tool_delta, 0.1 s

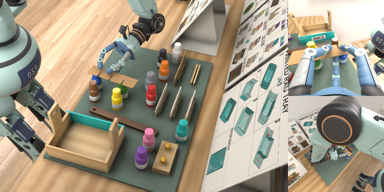R -114 721 827, -61 27 -74, -59 46 66, 24, tips 0 -20 147, 17 10 147, -17 10 146. Base. Camera 821, 1 72 70, 100 -2 0

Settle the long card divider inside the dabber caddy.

R500500499500500500502t500500500i501501500m499500500 B500500500
